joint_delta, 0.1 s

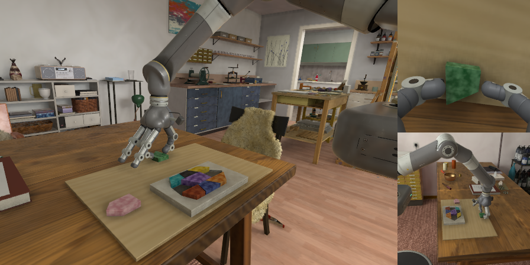R joints -3 57 20 81 -35 53 -90, 674 183 784, -1 3 -100, -25 97 3, 46, tips 0 -36 157, 30 124 157, 0 33 160, -30 124 157. Torso joints 736. Camera 42 543 1070, 73 -63 -27, -64 -77 4

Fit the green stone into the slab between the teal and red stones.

R500501500500500499500493t500503500i500500500m500495500r500499501
